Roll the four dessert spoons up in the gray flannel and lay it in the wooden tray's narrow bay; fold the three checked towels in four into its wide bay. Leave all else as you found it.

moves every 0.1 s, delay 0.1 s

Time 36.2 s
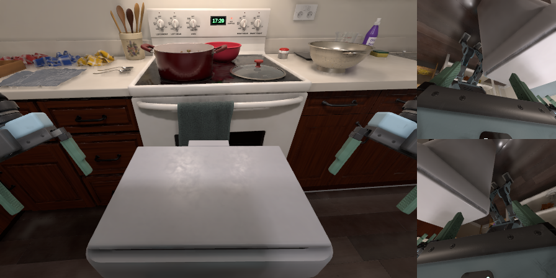C535 R570566305461589477584523450110e632535255 L427566305538589476583478551110e364534256 E500535

R505492490507488492500 L496491491508512508500
R504492490508488492500 L496492491507512508500
R504491490508488492500 L496491491508512508500
R505491490508489492500 L496491491508511508500
R505491491508489492500 L495491491508511508500
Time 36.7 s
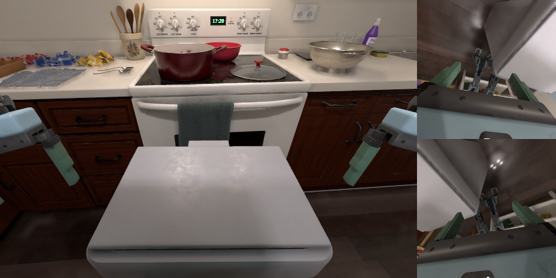C535 R573561299482597485596514475110e632531253 L425561299517597485596487525110e364530255 E500535

R504491491507488493500 L496491491507512508500
R504491491507488492500 L496490491507512508500
R504491491508489492500 L497490492507511508500
R503492493506491494500 L497493494506509506500
R503495495504493496500 L498495496505507504500
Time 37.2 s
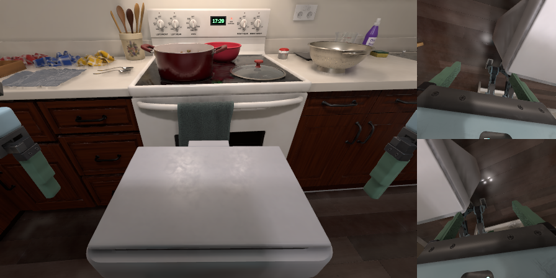C535 R575557295497600496600503496110e633529252 L423556295502600496600498505110e364527254 E500535

R501497498 L498498498
hold
R500500500500500500500 L500500500
Le501496499
Re500497498
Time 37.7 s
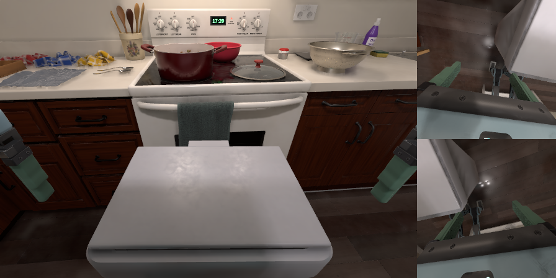C535 R575555294500600499600500500110e633528251 L422555294499600499600501500110e364526253 E500535

hold
hold
hold
R500497500e499502503 L501497500e501501503
R499492500e498503506 L500491499e502502506
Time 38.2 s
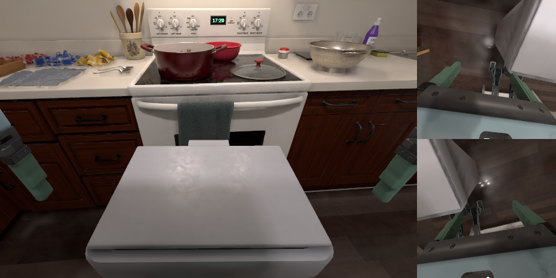C535 R575555294500600499600500500110e633527250 L422555294500600499600500500110e364525252 E500535

R500487500e498499506 L500486500e502500506
R500482500e497495506 L500482500e503496506
R500477500e496493507 L500478500e504494507
R500478500e496490505 L500478500501501500500e503491505
R500479500501500499500e498485502 L500479500e503486502
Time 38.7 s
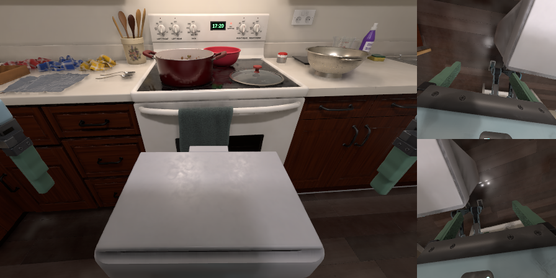C535 R575553296499600499600501500110e631533257 L422553296500600500600500500110e366533259 E500535

R500478499e498481499 L500479499e502481501
R500479500500500500500e499479498 L500479500e502479499
R500482500e499481498 L500481500e501480499
R500481500e499481498 L500481500e501480499
R500477500e499478498 L500478500e502478499
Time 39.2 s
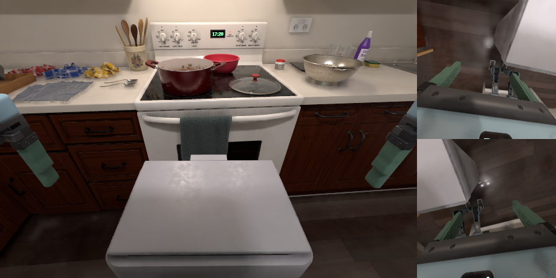C535 R575553299500600500600500500110e630535259 L422553299499600500600501500110e366534261 E500535

R500480500e499480498 L500480500e502480499
R500484500e499484499 L500484500e501483499
R500482500e499483498 L500482500e500481499
R500479500e499480498 L500479500e501479499
R500482500e499482498 L500482500e501482499
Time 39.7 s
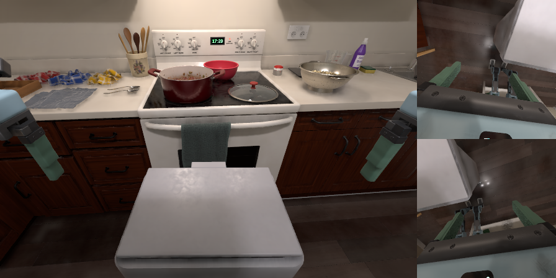C535 R575552302500600500600500500110e630533261 L422552302499600500600501500110e367533263 E500535

R500483500501500500500e499483498 L500483500e501482499
R500481500e499481498 L500481500e501480497
R500479500e498479498 L500480500e501479498
R500482500e499481498 L500483500e501482498
R500485500e498484498 L500484500e502484497
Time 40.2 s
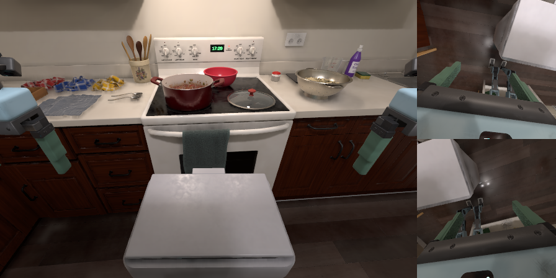C535 R575554306500600501600500500110e629536264 L422554306499600500600501500110e368535266 E500535

R500484500e498483498 L500483500e502483497
R500485500499500500500e498483497 L500485500e502483497
R500490501e499484496 L500491501e501484495
R500498501499500500500e499491497 L500498501499499500500e501491497
R500501501 L500501501
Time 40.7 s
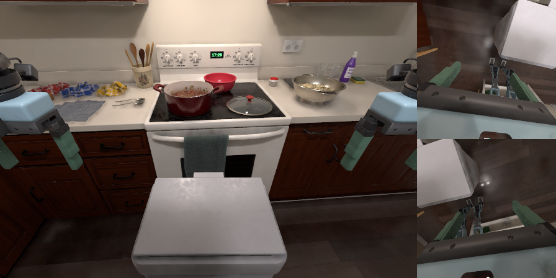C535 R575559313500600499600500500110e628538269 L422559313499600499600501500110e369537271 E500535

hold
hold
hold
hold
hold
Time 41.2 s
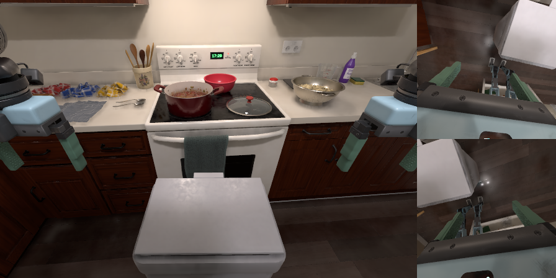C535 R575560313500600499600500500110e628538269 L422560313499600499600501500110e369538271 E500535

R500500500 B500502500
B501505500
B501508501
B501511501
B502514501
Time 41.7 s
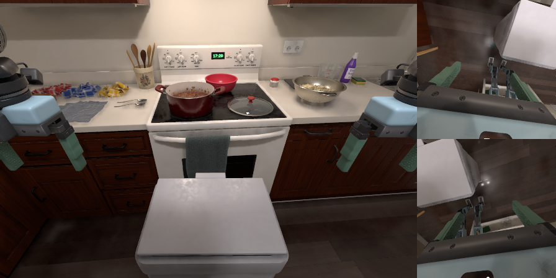C535 R575560313500600499600500500110e628538269 L422559313499600499600501500110e368538271 E500535

B502516500
B502518501
B502521501
B503523501
B503525501
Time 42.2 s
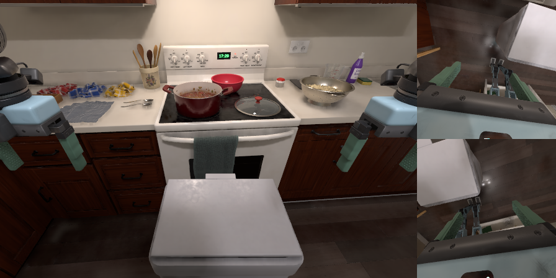C535 R575560313500600499600500500110e629538269 L422559313499600499600501500110e370538271 E500535

B503527502
B503529502
B504531501
B504532501
B504534502
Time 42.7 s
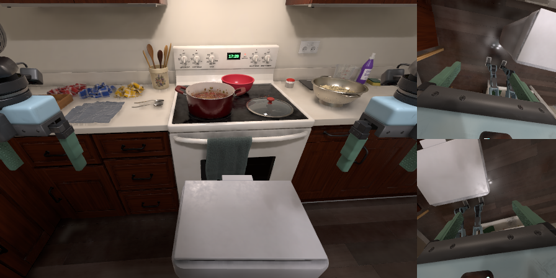C535 R575560313500600499600500500110e628538269 L422559313499600499600501500110e369538271 E500535

B504535502
B504536502
B504537502
B504538502
B505539502
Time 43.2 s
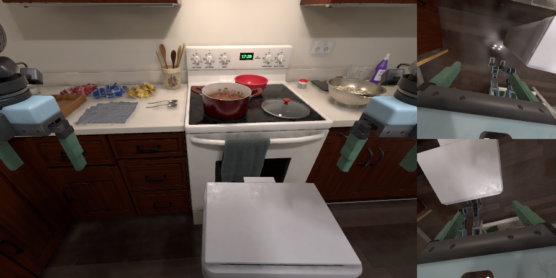C535 R575560313500600499600500500110e630538269 L422559313499600499600501500110e371538271 E500535

B505539502
B505539502
B504539502
B504539502
B505538501
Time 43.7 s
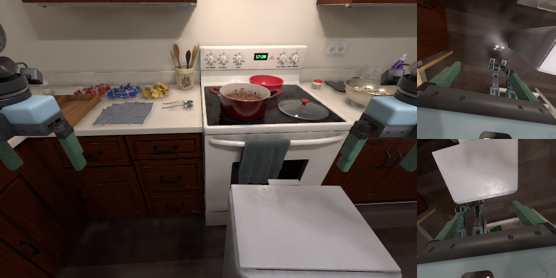C535 R575560313500600499600500500110e628538269 L422559313499600499600501500110e369538271 E500535

B505538501
B504537502
B504536502
B504535502
B504534502
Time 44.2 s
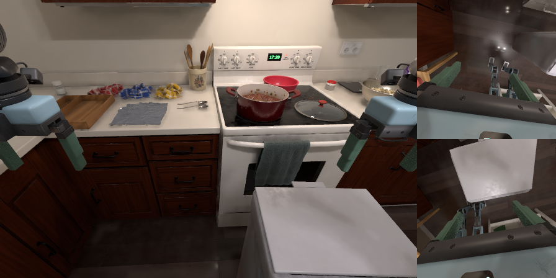C535 R575560313500600499600500500110e628538269 L422559313499600499600501500110e369538271 E500535

B504532502
B504531501
B503529501
B503527501
B503525502
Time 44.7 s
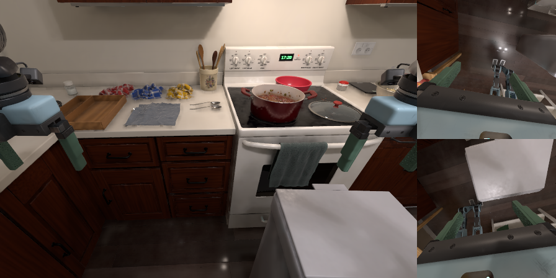C535 R575560313500600499600500500110e628538269 L422559313499600499600501500110e369538271 E500535

B503523501
B502521501
B502518501
B502516501
B502513501
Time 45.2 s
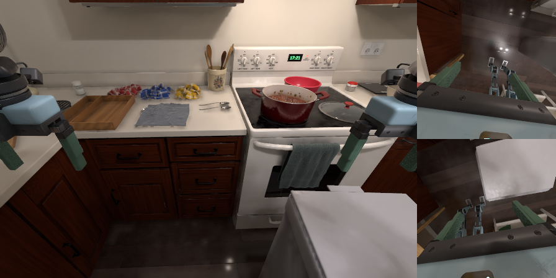C535 R575559313500600499600500500110e628538269 L422559313499600499600501500110e369538271 E500535

B501511501
B501508500
B501506500
hold
B502501500
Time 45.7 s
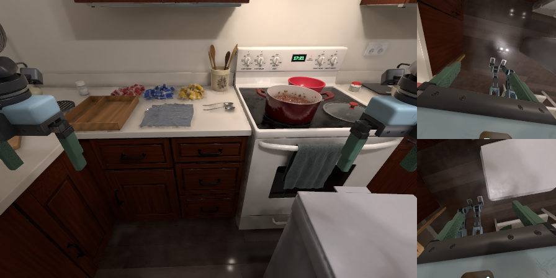C535 R575559313500600499600500500110e628538269 L422559313499600499600501500110e369538271 E500535

B506501500
B513503501
B520506501
B527508501
B534509501
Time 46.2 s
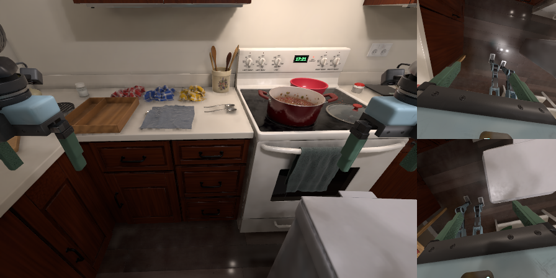C535 R575559313500600499600500500110e628538269 L422559313499600499600501500110e369538271 E500535

B540510501
B544511502
B549513502
B553514502
B558515502
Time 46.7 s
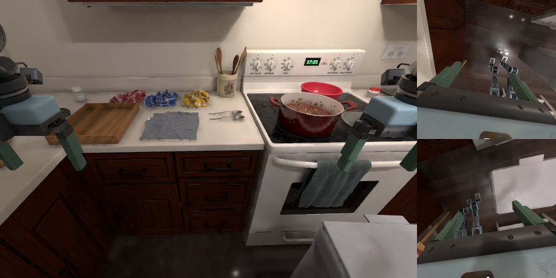C535 R575560313500600499600500500110e629538266 L422559313499600499600501500110e369538268 E500535

B560516503
B564517503
B566517503
B567517503
B569518503
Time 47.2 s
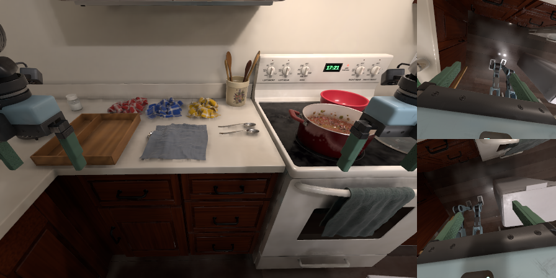C535 R575560313500600499600500500110e628538269 L422559313499600499600501500110e369538271 E500535

B569518502
B568518502
B566517503
B565517503
B563516503
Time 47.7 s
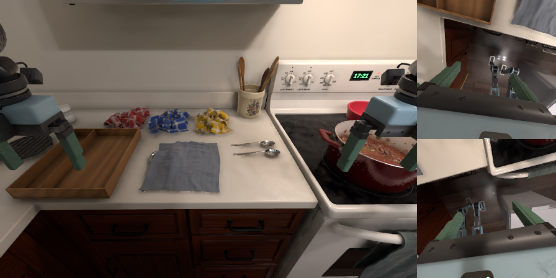C535 R575560313500600499600500500110e628538269 L422559313499600499600501500110e369538271 E500535

B559515502
B556515502
B551514502
B547512502
B542511502
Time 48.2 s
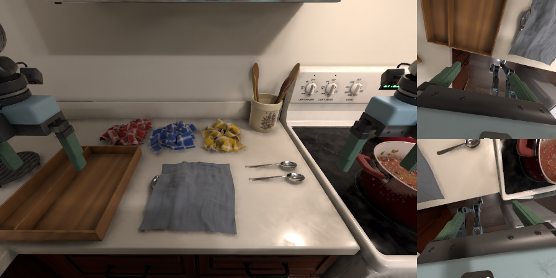C536 R575560313500600499600500500110e629538266 L422559313499600499600501500110e370537268 E500535

B536509502
B530508501
B525506501
B518505501
B511503500
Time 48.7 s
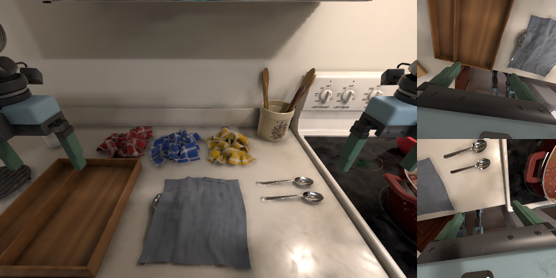C536 R575560313500600499600500500110e628538268 L422559313499600499600501500110e369537270 E500535

hold
hold
hold
hold
hold
